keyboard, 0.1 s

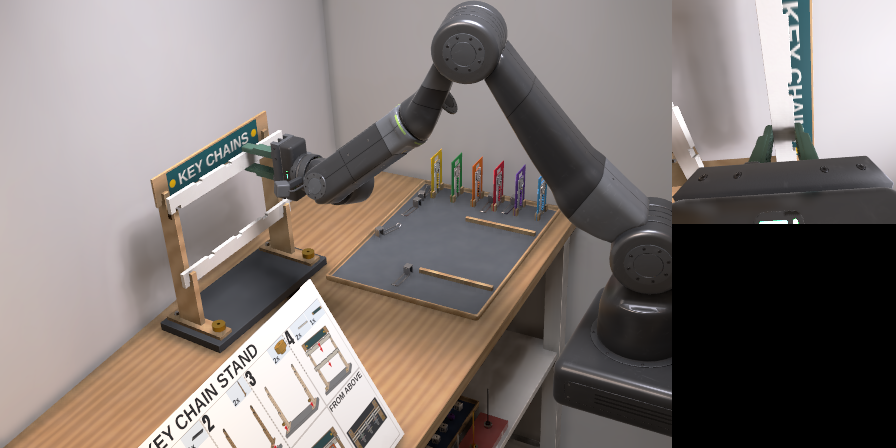R -227 821 1655, -81 1 58, 0 -100 2, 29. Base. Camera 1107, -4 51 86, 100 8 0

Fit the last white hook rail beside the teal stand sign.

> a4 r1 w3 x10
